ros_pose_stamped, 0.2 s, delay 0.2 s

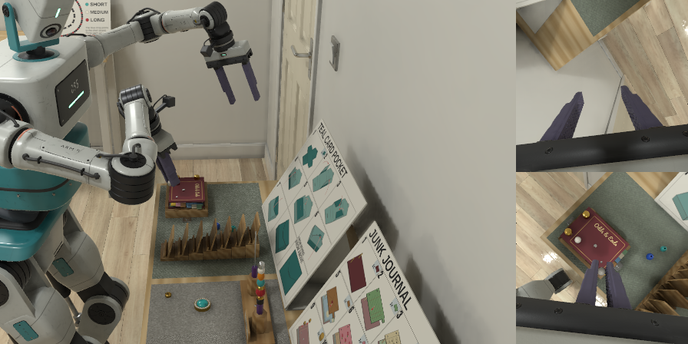R 350 66 109, 24 24 -94, 71 -70 0, 14. L 512 364 229, 33 9 -94, -91 27 -30, 70. Base. Camera 649 -1257 865, -5 88 -48, 100 7 2
right_pose: {position: {x: 0.3503, y: 0.0663, z: 0.1092}, orientation: {x: -0.909, y: -0.379, z: -0.160, w: 0.066}}
right_gripper: {position: 0.0138}
left_pose: {position: {x: 0.5115, y: 0.3644, z: 0.2291}, orientation: {x: -0.599, y: 0.782, z: -0.066, w: 0.163}}
left_gripper: {position: 0.0697}
base: {forward: 0.0000, left: 0.0000, turn_left: 0.000}

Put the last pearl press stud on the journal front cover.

right_pose: {position: {x: 0.3618, y: 0.0784, z: 0.0708}, orientation: {x: -0.909, y: -0.379, z: -0.160, w: 0.066}}
right_gripper: {position: 0.0000}
left_pose: {position: {x: 0.5116, y: 0.3644, z: 0.2291}, orientation: {x: -0.599, y: 0.782, z: -0.066, w: 0.163}}
